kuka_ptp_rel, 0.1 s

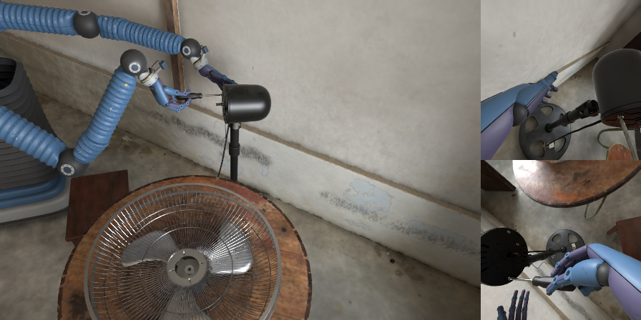R joints 63 23 -2 102 20 -111 146, 911 -415 840, 86 31 -41, -20 -54 -82, 16, tips 14 27 145, 23 55 142, 7 61 143, -9 36 58. L joints 106 -14 -92 24 108 -42 71, 1046 -358 763, -11 -87 -49, -88 -15 45, 5, tips 62 -120 84, 26 -137 132, -5 -143 138, -21 -132 135. Torso joints 124. Camera 765 -1476 1616, 23 65 -73, 96 -29 5

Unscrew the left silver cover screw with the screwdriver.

R: PTP_REL {A1 0.38, A2 1.13, A3 -2.41, A4 0.17, A5 -2.01, A6 0.15, A7 -1.31}
R: GRIP(1.1)
L: GRIP(5.1)
